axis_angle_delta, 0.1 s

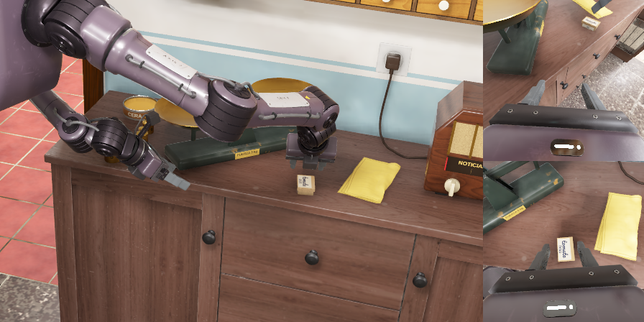R 577 -459 75, 53 32 -79, 51 -86 0, 55. L 372 -228 48, 68 -38 -63, -49 -87 0, 73. Camera -918 -1198 1010, 74 46 -49, 55 -83 6

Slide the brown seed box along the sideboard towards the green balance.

right position: 0.0 0.0 -0.8
left position: 0.1 0.0 -0.8
